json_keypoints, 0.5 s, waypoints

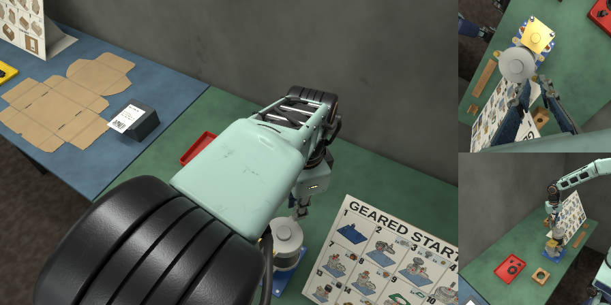R 477 -30 1092, -1 0 -100, 64 77 -1, 20. Base. Camera 163 -159 1719, 45 42 -79, 58 -81 -10
{"arm": {"points": [477.4, -29.7, 1211.9, 463.7, -45.3, 1092.0, 489.4, -14.4, 1091.7]}, "base": [0.0, 0.0, 0.000]}

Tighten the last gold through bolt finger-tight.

{"arm": {"points": [476.4, -29.5, 1195.5, 461.9, -44.3, 1075.6, 489.2, -14.9, 1075.4]}, "base": [-0.1, 0.1, 0.000]}
